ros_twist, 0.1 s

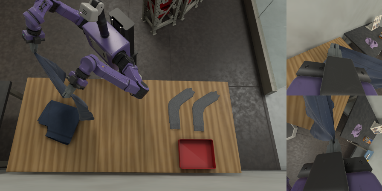R 482 -66 1334, 49 -4 -87, 87 -7 49, 5. L 506 289 1346, 92 9 -38, 10 -99 0, 3. Base. Camera 456 771 2274, -25 -22 -94, -73 68 4

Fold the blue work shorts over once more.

right_twist: {linear: {x: 0.000, y: 0.000, z: 0.000}, angular: {x: 0.00, y: 0.00, z: 0.00}}
right_gripper: {position: 0.004}
left_twist: {linear: {x: 0.000, y: 0.000, z: 0.000}, angular: {x: 0.00, y: 0.00, z: 0.00}}
left_gripper: {position: 0.000}
cmd_vel: {linear: {x: -0.170, y: 0.000}, angular: {z: 0.00}}
